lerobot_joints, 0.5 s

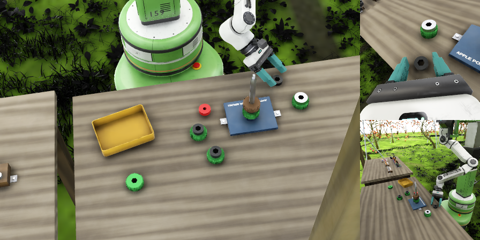R joints -113 58 127 112 13 -57 93, 652 329 29, 59 57 -57, 69 -72 0, 62. Torso joints 538. Base. Camera 1765 -123 1522, -56 5 -83, 18 98 -6
{"j1.pos": -112.8, "j2.pos": 58.5, "j3.pos": 126.5, "j4.pos": 112.1, "j5.pos": 12.9, "j6.pos": -56.9, "j7.pos": 93.1, "grip.pos": 66, "t1.pos": 537.8, "forward.pos": 0.0, "left.pos": 0.0, "turn_left.pos": 0.0}

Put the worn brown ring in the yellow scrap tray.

{"j1.pos": -110.6, "j2.pos": 57.9, "j3.pos": 126.6, "j4.pos": 125.7, "j5.pos": 11.4, "j6.pos": -68.3, "j7.pos": 98.3, "grip.pos": 85, "t1.pos": 539.0, "forward.pos": 0.0, "left.pos": 0.0, "turn_left.pos": 0.0}
